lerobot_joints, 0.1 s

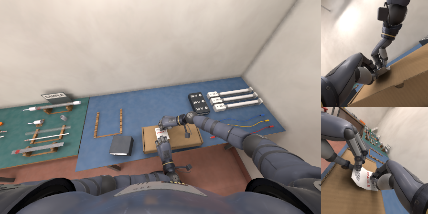R joints 35 27 -72 70 -65 37 92, 445 -13 856, 0 35 -94, 9 93 35, 0, tips 15 47 122, 22 53 126, 3 49 124, -13 51 122, -27 53 110. L joints 8 1 -87 65 -77 -95 116, 369 -20 876, 76 19 -62, -60 -15 -79, 0, tips 16 -40 124, 21 -53 125, 4 -53 125, -12 -50 121, -28 -52 110. Torso joints 893. Base. Head 0 56. Camera 119 -1 1593, 57 0 -82, 0 -100 0
{"right_j1.pos": 34.5, "right_j2.pos": 27.4, "right_j3.pos": -72.1, "right_j4.pos": 69.7, "right_j5.pos": -64.8, "right_j6.pos": 37.0, "right_j7.pos": 92.1, "right_grip.pos": 0, "right_thumb_x.pos": 14.9, "right_thumb_y.pos": 47.1, "right_thumb_z.pos": 122.3, "right_index_x.pos": 22.0, "right_index_y.pos": 52.9, "right_index_z.pos": 126.3, "right_middle_x.pos": 3.4, "right_middle_y.pos": 48.8, "right_middle_z.pos": 123.8, "right_ring_x.pos": -12.5, "right_ring_y.pos": 51.3, "right_ring_z.pos": 121.9, "right_little_x.pos": -27.5, "right_little_y.pos": 52.6, "right_little_z.pos": 109.6, "left_j1.pos": 8.1, "left_j2.pos": 1.2, "left_j3.pos": -86.7, "left_j4.pos": 65.0, "left_j5.pos": -77.0, "left_j6.pos": -95.3, "left_j7.pos": 115.6, "left_grip.pos": 0, "left_thumb_x.pos": 15.6, "left_thumb_y.pos": -40.1, "left_thumb_z.pos": 123.7, "left_index_x.pos": 20.7, "left_index_y.pos": -53.0, "left_index_z.pos": 124.5, "left_middle_x.pos": 3.8, "left_middle_y.pos": -53.4, "left_middle_z.pos": 124.8, "left_ring_x.pos": -12.1, "left_ring_y.pos": -50.1, "left_ring_z.pos": 121.1, "left_little_x.pos": -27.9, "left_little_y.pos": -52.1, "left_little_z.pos": 109.6, "t1.pos": 892.5, "forward.pos": 0.0, "left.pos": 0.0, "turn_left.pos": 0.0, "pan.pos": 0.0, "tilt.pos": 55.6}

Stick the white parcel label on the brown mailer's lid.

{"right_j1.pos": 34.2, "right_j2.pos": 26.7, "right_j3.pos": -72.1, "right_j4.pos": 68.0, "right_j5.pos": -64.6, "right_j6.pos": 37.4, "right_j7.pos": 91.3, "right_grip.pos": 0, "right_thumb_x.pos": 17.3, "right_thumb_y.pos": 60.6, "right_thumb_z.pos": 116.5, "right_index_x.pos": 20.2, "right_index_y.pos": 39.5, "right_index_z.pos": 121.2, "right_middle_x.pos": 4.0, "right_middle_y.pos": 45.1, "right_middle_z.pos": 122.5, "right_ring_x.pos": -12.5, "right_ring_y.pos": 51.2, "right_ring_z.pos": 121.9, "right_little_x.pos": -27.5, "right_little_y.pos": 53.4, "right_little_z.pos": 109.6, "left_j1.pos": 8.2, "left_j2.pos": 1.3, "left_j3.pos": -86.6, "left_j4.pos": 65.1, "left_j5.pos": -76.8, "left_j6.pos": -95.2, "left_j7.pos": 115.6, "left_grip.pos": 5, "left_thumb_x.pos": 15.5, "left_thumb_y.pos": -36.1, "left_thumb_z.pos": 123.7, "left_index_x.pos": 20.7, "left_index_y.pos": -58.0, "left_index_z.pos": 124.5, "left_middle_x.pos": 3.8, "left_middle_y.pos": -57.5, "left_middle_z.pos": 124.8, "left_ring_x.pos": -12.1, "left_ring_y.pos": -55.1, "left_ring_z.pos": 121.1, "left_little_x.pos": -27.9, "left_little_y.pos": -57.1, "left_little_z.pos": 109.6, "t1.pos": 892.0, "forward.pos": 0.1, "left.pos": 0.0, "turn_left.pos": 0.0, "pan.pos": 0.1, "tilt.pos": 55.5}
